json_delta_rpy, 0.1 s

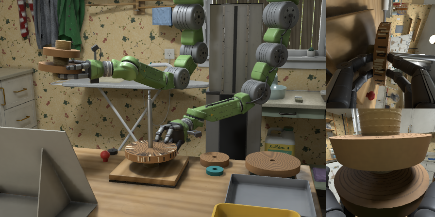R 587 -567 1198, 59 -81 5, -81 -59 0, 126, tips 18 -99 131, 18 103 128, -18 33 150, -18 -31 150. L 579 -198 935, 94 -30 -17, 16 -6 99, 18, tips 19 18 146, 18 -16 145, -18 -16 145, -18 18 145. Base. Camera 1856 139 1391, -94 -25 -24, -25 97 -2

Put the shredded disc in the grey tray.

{"left": {"position": {"x": 0.2, "y": -0.4, "z": 8.1}, "rotation": {"roll": -0.4, "pitch": -0.9, "yaw": -0.1}, "grip": 0.02}}
